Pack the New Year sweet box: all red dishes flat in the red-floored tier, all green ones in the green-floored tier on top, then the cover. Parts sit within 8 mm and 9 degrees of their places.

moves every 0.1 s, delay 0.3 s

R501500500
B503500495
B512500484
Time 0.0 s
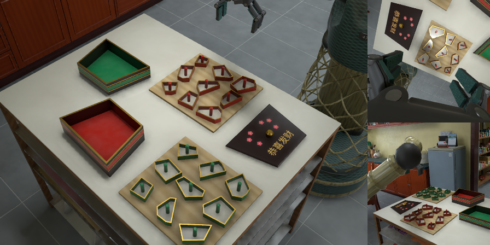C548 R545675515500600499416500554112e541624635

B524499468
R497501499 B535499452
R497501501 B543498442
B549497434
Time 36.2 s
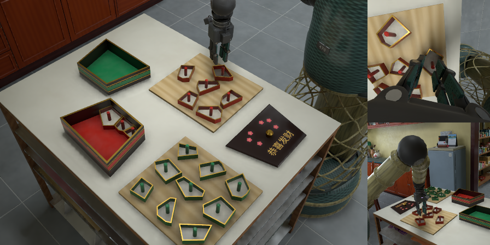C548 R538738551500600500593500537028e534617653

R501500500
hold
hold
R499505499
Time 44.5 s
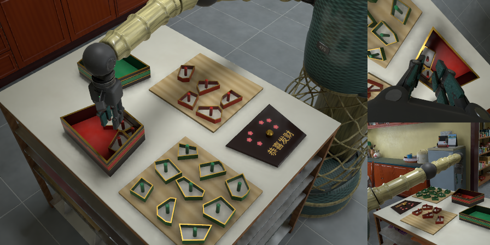C548 R447716451500600500406500533028e520664547

R500500500
hold
B500500501
B500500509
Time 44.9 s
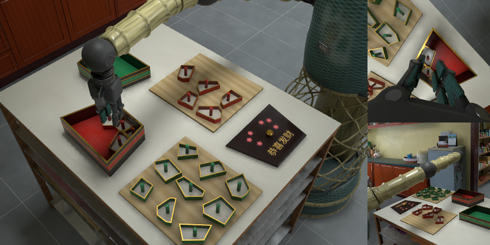C548 R447714451500600500406500533028e520663546

B500500524
R502500497 B500500541
B500500555
R503500497 B500500564
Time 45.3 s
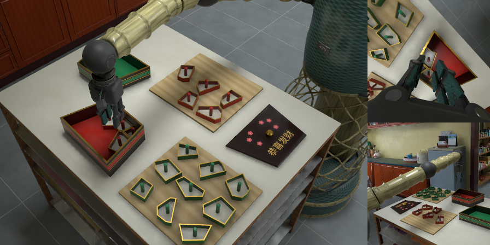C548 R449714448500600500405500532028e520663545

B500500567
B501500566
R500499500 B501500560
B501500549
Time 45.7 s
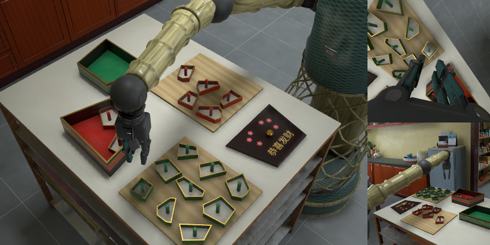C548 R474715410500600500401500515028e527663521

R500499501 B501500533
R498499502 B501500516
R497500503
R498500503
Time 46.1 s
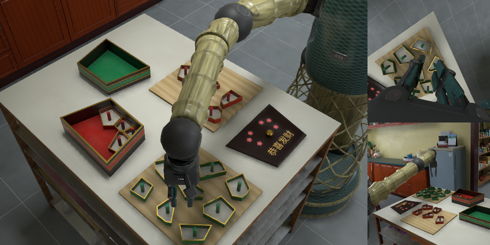C548 R503715380500600500400500499028e538663496

R500499501
hold
hold
hold
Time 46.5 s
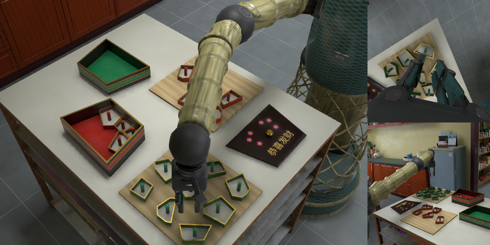C548 R506715378500600500400500497028e540663493

R500500511
R499499524500501500500
R498498541500504500500
R498499551500507500500e457475557
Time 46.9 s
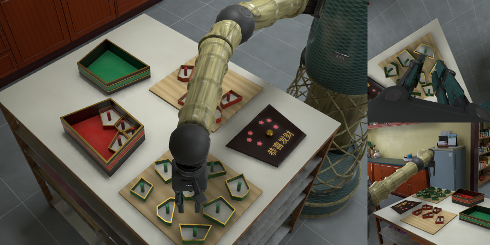C548 R506715378500600500400500497028e540663493

R499499556500511499500e459478561
R499499556500514499500e466481559
R499499556500517499500e472482556
R499499555501519499500e477484553
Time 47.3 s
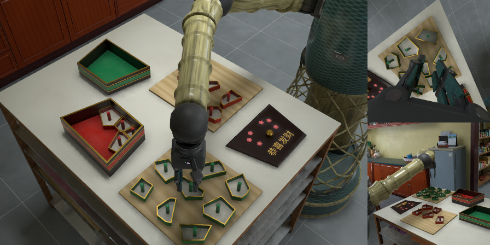C548 R505715399499600500400499507028e520651518

R498499554501519499500e480486551
R499499553501519499500e483488551
R499500553501520499500e485490551
R499499554501520500500e488490550
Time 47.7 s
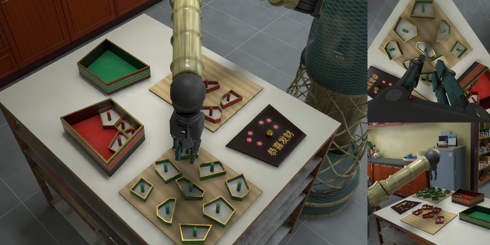C548 R504715422499600499406500533028e510644542

R498499554501520500500e490491551
R498499553501520499500e491495551
R498500553501520499500e492497551
R498500554501520500500e494498552
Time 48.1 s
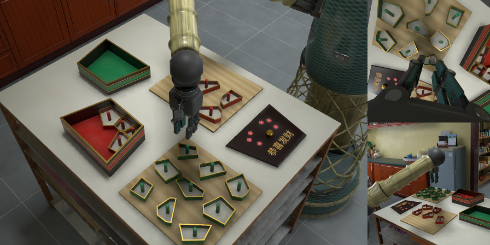C548 R503715445499600499419500559028e504639564

R499499554501520500500e496501552
R499499554501520500500e497504552
R499499553501520500500e498506553
R499499553501520499500e499509553
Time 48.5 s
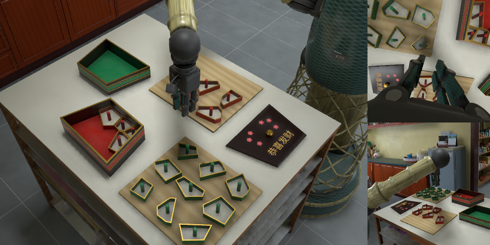C548 R503715465500600499437500578028e502638581

R498500553501520499500e501513553
R498499553501520500500e502517554
R498499554501520500500e503522554
R499499554501519500500e504527554
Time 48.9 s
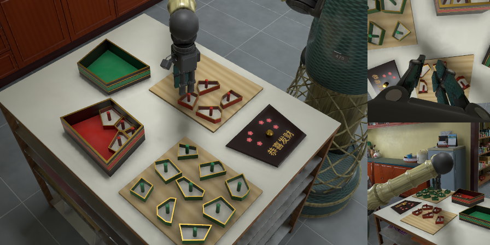C548 R502715491500600499465501594028e501643610

R499500553501519500500
R498500553501520500500
R498501553502520500500
R499504553502520500500
